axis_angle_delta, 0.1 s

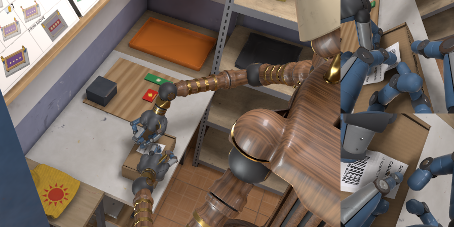R 601 116 98, 1 51 -86, 100 -1 0, 13, tips 0 2 178, 34 0 132, 0 35 133, -34 0 133. L 509 110 114, 39 -80 -46, -80 -54 26, 1, tips 0 47 179, 16 1 176, 0 26 114, -11 1 178. Base. Camera -101 901 1555, 38 -53 -76, -75 -65 7

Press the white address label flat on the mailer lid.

right position: 0.0 0.0 -1.0; rotation: -0.98 0.17 -0.07 0.7; gripper: 2.3; thumb: 0.0 -0.9 0.5; index: 0.0 0.0 0.0; middle: 0.0 0.0 0.0; ring: 0.0 0.0 0.0
left position: -0.1 0.0 0.0; rotation: -0.34 0.64 -0.69 0.2; gripper: 0.2; index: 0.5 0.0 0.1; middle: 0.0 0.0 0.0; ring: 0.0 0.7 0.0
base: 0.0 0.0 0.0
